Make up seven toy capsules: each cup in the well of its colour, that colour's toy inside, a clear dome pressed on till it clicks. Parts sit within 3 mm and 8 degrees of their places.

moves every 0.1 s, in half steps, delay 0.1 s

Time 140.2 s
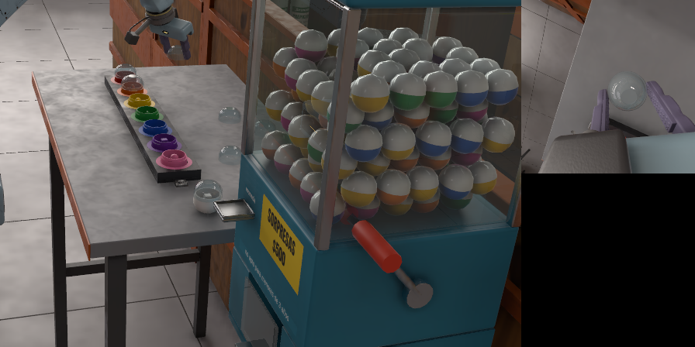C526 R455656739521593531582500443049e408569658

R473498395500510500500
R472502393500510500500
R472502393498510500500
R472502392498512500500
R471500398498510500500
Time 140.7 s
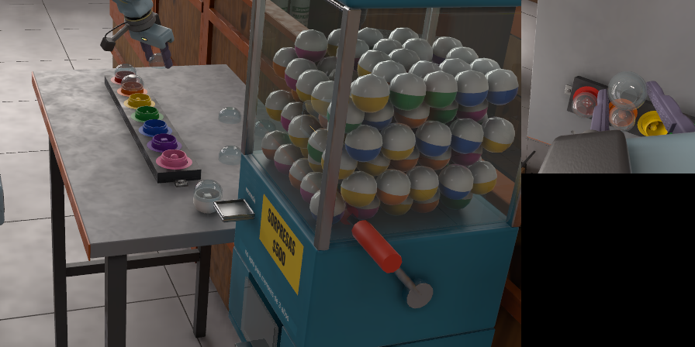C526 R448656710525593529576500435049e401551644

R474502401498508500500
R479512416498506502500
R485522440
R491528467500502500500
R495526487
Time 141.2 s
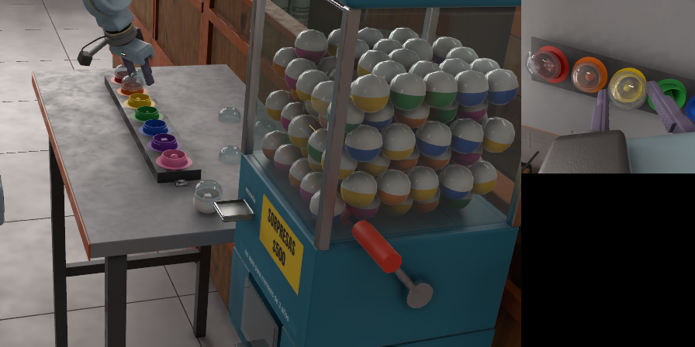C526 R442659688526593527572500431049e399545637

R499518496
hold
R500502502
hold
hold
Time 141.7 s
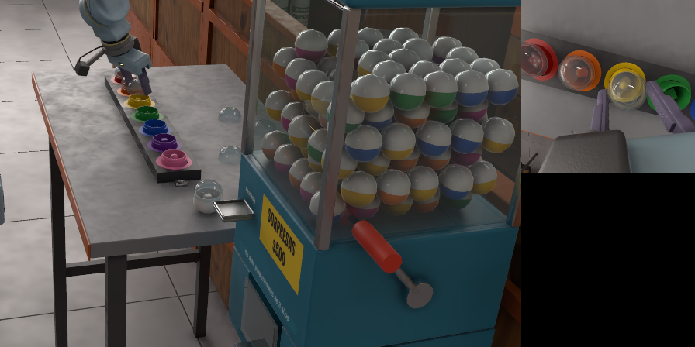C526 R442662687526593527572500430049e400546639

hold
R500506500
R502512500
R502516500
R500514500
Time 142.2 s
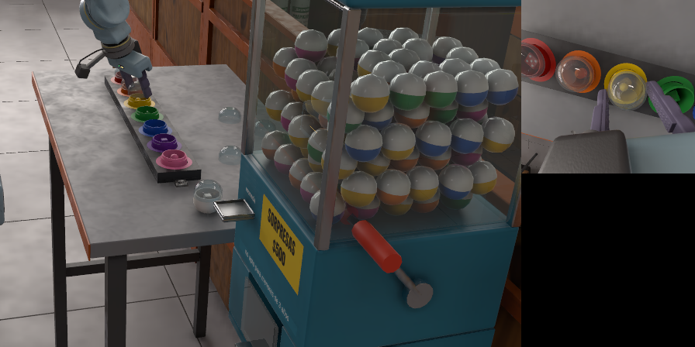C526 R442664687526593527572500430049e401548640

R500512500
R500508500
hold
R498502500498500500507
hold
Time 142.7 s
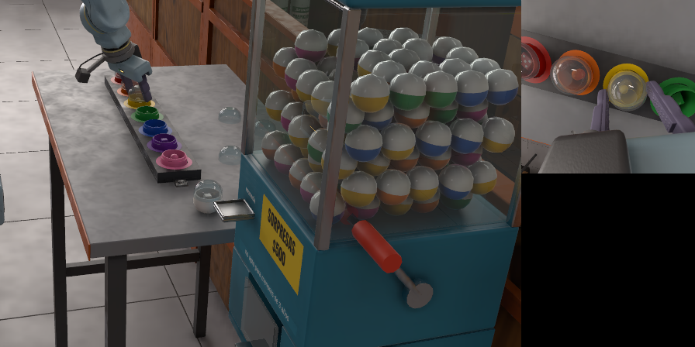C526 R442666687526593527572500430052e401549641

R500502500
hold
hold
R498498502
R497498503
R497498503
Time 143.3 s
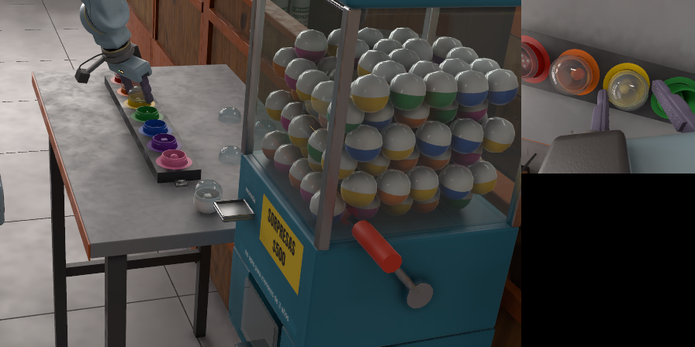C526 R442666688526593526572500430057e401549642

hold
hold
R500490500493500508500
R500478500485500516500
R503470497481500516500
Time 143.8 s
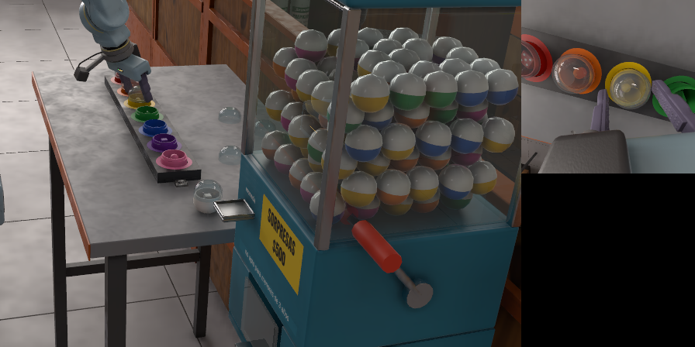C526 R441665688524594525572500430057e401548641

R507472494481500516470
R510480490482500518500
R515488486482500518464
R515498486484500518500
R513502487483500516500
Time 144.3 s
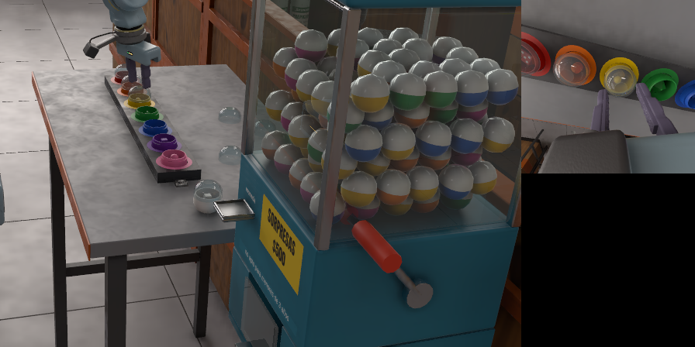C526 R444658685506600506572500430023e408549637

R508502492490500510500
hold
hold
R500500500500500500495
hold
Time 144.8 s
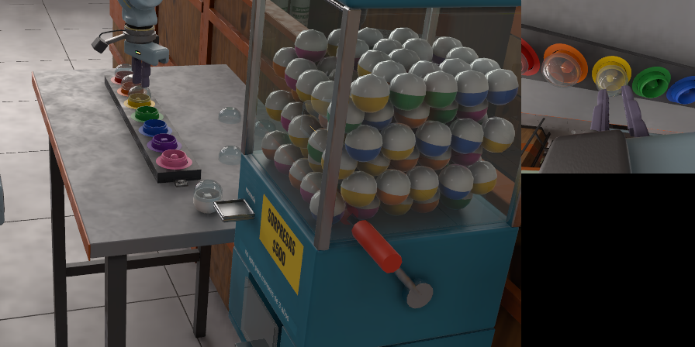C526 R445659684500600500572501430018e410551637

hold
hold
hold
R500508500
R500514500
R500516500
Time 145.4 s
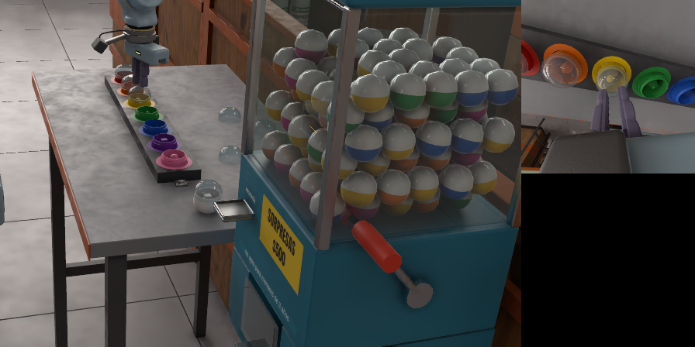C526 R445659684500600500572501430013e410551638

R500516500
R500520500
R500524500
hold
hold
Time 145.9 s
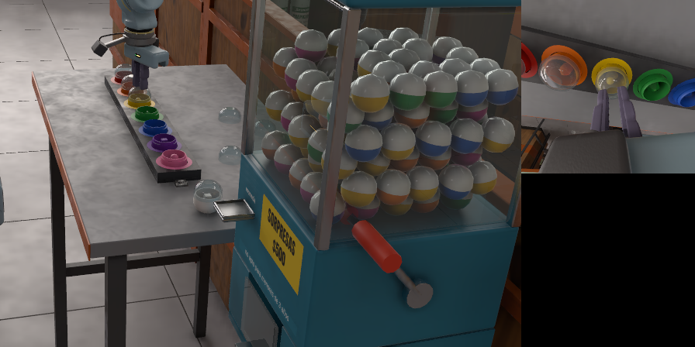C526 R445660684500600501572500430013e411552638

R500512500
R500498500
R504476499
R510458500500500500500
R535466502500502500500
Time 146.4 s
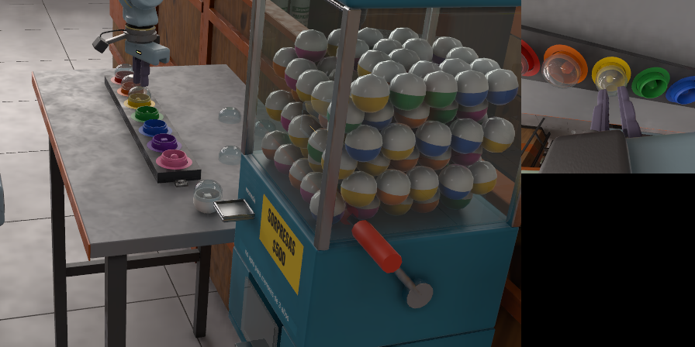C526 R446656684500600500572500430013e409550636

R563490508500506500540
R592508510500508500540
R611516510500508500540
R621526512500508500536
R618532513500508500500
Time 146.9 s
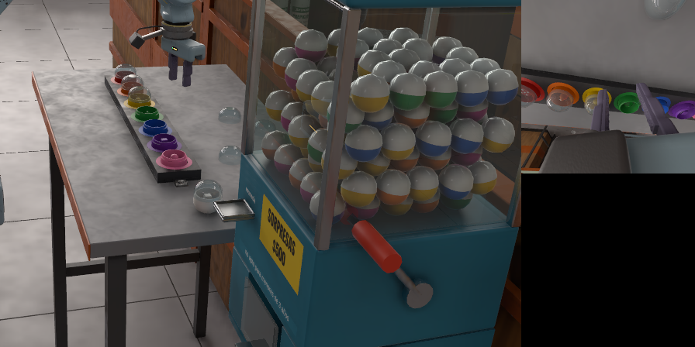C526 R471657687499600500567500426051e423561639

R607532511500506500500
R590528509500504500500
R561520507
R530510504
R511502502
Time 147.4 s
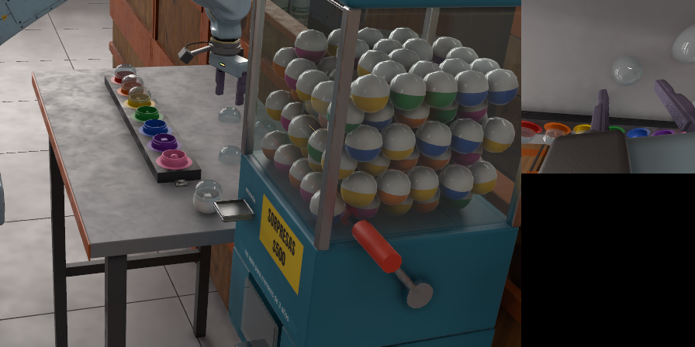C526 R492663689499600500565500424060e435578642

hold
hold
hold
hold
R498514500
R498528500
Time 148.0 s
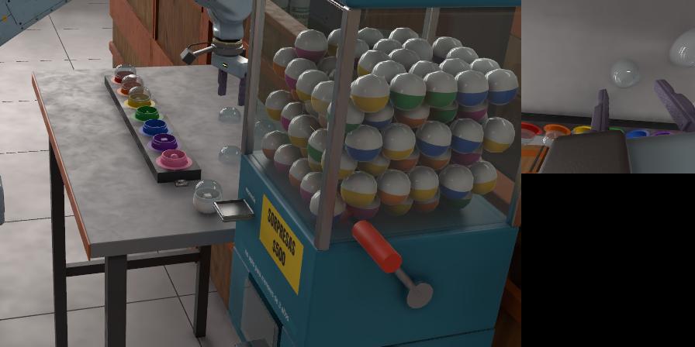C526 R492664689499600500565500424060e435578642

R498534500
R498532498
R500530498
R502526500
R503518497
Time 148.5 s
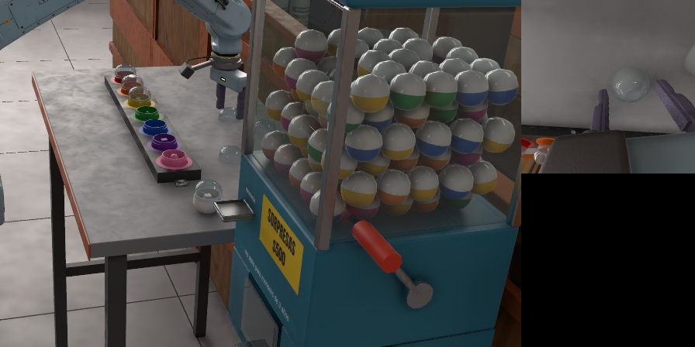C526 R492673689499600500565500424060e437583643

R505512495
R503506495
hold
hold
R500500500500500498487
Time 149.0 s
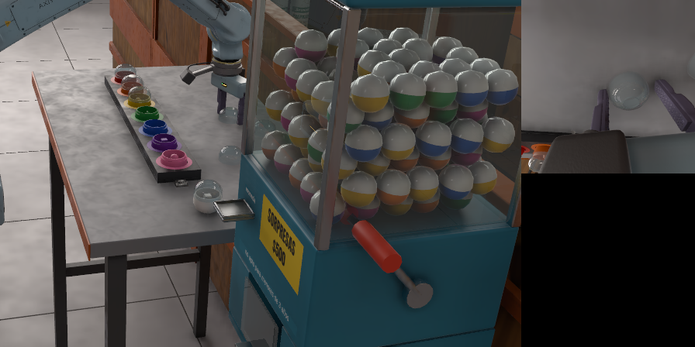C526 R492674688499600500565500424060e438584643

hold
hold
hold
hold
hold
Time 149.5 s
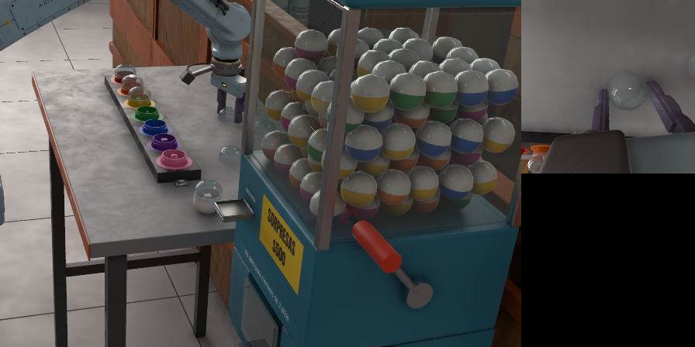C526 R492674688500600499565499424049e437583643

R498488498
R491474496
R468452487
R441440476
R415450466
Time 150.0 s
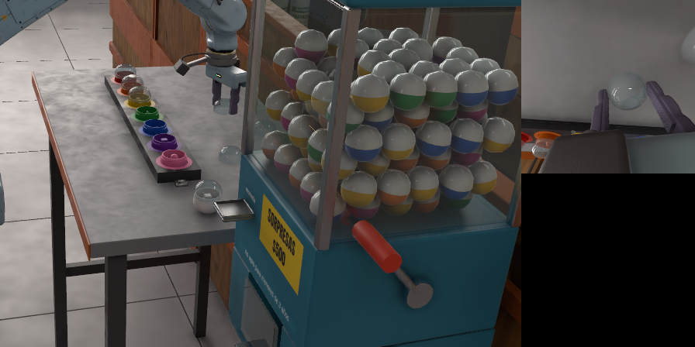C526 R486665685500600500565499424049e432572640

R394474458
R387492453500500502500
R389496453
R396500456
R415500466
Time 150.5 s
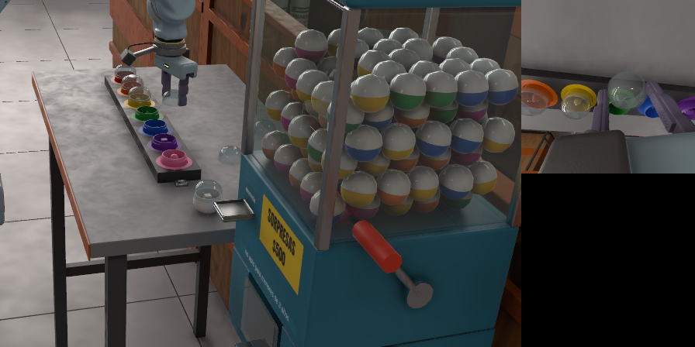C526 R457662673500600500565500424049e417552633

R446500477
R473500488
R491500496
R498500498
R500500500
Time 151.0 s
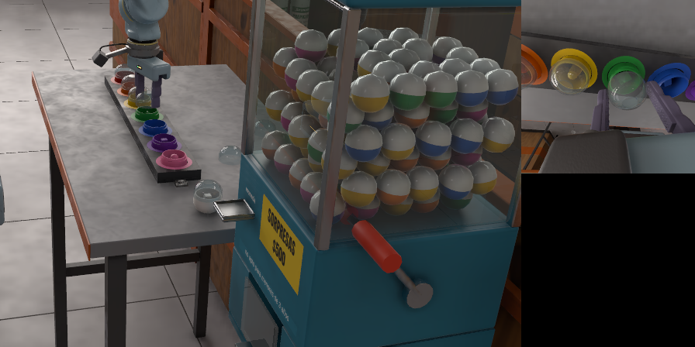C526 R449662670500600500564500424049e413548631

hold
hold
hold
R500508500
R500514500
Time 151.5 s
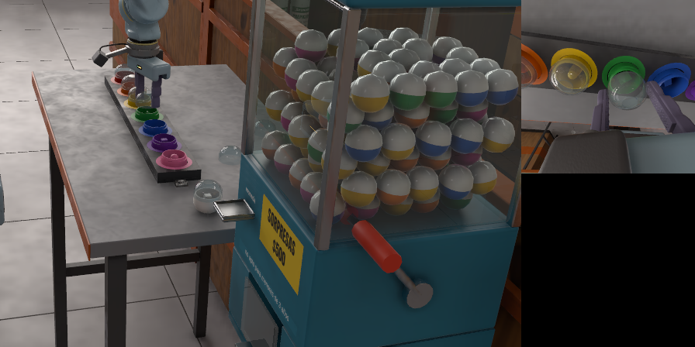C526 R449663670500600500564500424049e413549632

R500516500
R500516500
R500512500
R500508500
hold
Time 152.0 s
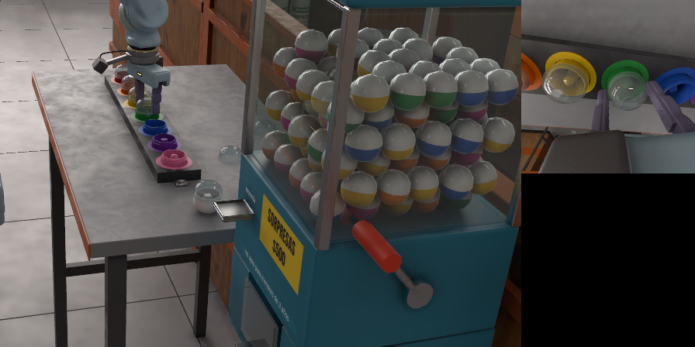C526 R449666670500600500564500424049e414550633

R500504500500500500507
hold
hold
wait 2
R498500502
R497500505
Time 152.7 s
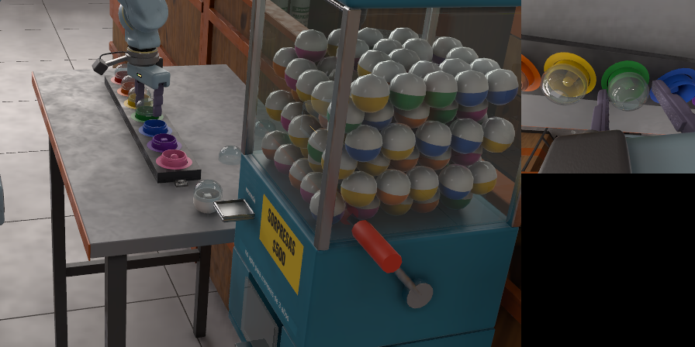C526 R449666670500600500564500424056e414551633

R497500505
hold
hold
R500486500
R500472500
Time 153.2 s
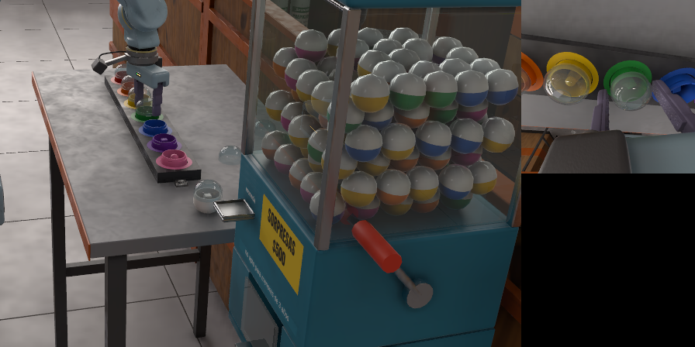C526 R449666670500600500564500424056e414550633

R502466498
R505474493500500500470
R510482488
R513488485500500500462
R513496485
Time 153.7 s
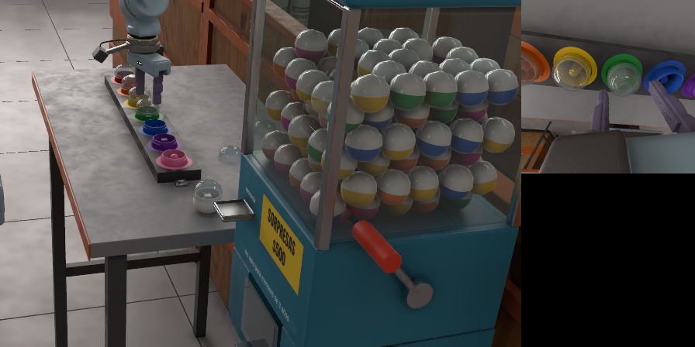C526 R450659668500600500564500423042e412547629

R511500487
R508500490
hold
R500500500
R498502502500500500495
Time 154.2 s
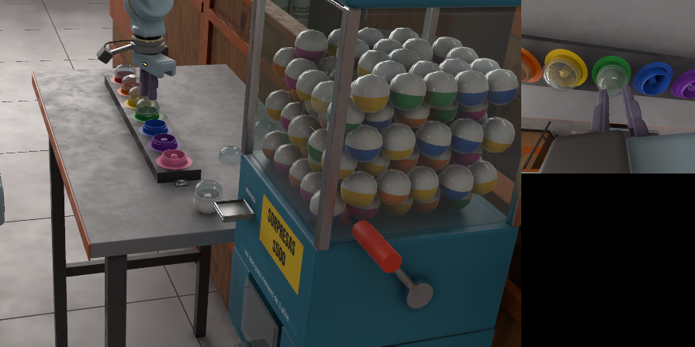C526 R452659666500600500564500424018e413547628

R500500500
hold
R500500500
hold
hold
